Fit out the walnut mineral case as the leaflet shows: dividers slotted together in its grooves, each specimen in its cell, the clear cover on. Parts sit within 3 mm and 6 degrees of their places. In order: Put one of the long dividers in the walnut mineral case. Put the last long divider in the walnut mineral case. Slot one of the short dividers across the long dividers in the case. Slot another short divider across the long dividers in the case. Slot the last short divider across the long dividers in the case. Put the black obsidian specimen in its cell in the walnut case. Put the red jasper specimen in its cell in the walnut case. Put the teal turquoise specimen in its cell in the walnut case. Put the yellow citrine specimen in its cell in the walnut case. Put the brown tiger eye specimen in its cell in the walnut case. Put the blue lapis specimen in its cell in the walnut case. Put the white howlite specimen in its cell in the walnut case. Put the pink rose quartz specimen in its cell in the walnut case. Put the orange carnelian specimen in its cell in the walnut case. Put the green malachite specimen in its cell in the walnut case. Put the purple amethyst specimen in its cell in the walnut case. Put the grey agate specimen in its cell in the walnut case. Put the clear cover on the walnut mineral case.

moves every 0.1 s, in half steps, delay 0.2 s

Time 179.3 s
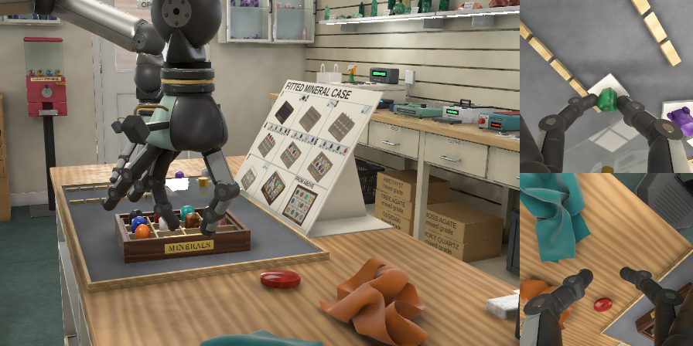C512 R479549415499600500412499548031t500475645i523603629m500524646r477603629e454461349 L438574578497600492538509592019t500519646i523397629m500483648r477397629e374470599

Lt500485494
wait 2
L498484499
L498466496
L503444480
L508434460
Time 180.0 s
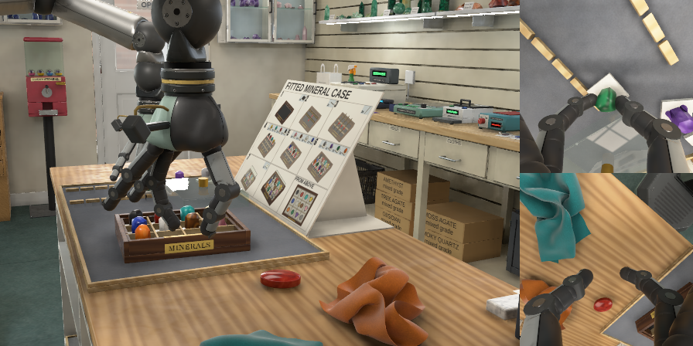C512 R479549415499600500412499548031t500475645i523603629m500524646r477603629e454461349 L438570577497600492538509592018t500518645i523397629m500482648r477397629e373469599

L517438432500502500500
L523454411
L526476401502502501500e563480470
L528492398500504500500e570484465
L525498398e569490462
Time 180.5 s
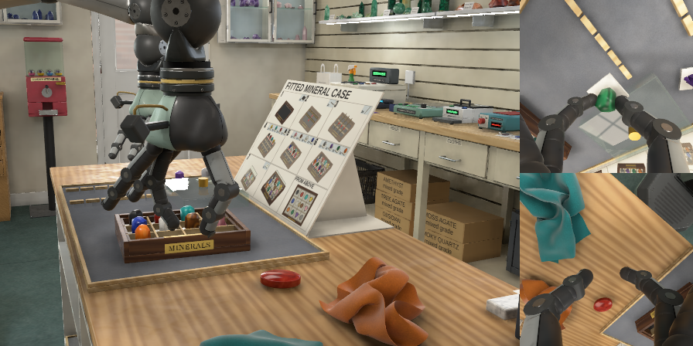C512 R479549415499600500412499548031t500475645i523603629m500524646r477603629e454461349 L443557558497600492539508592018t500518645i523397629m500482648r477397629e381463595

L524498400500502500500
L525498398500504500500
L527498399
L527500399498502499500
L527498399498502499500
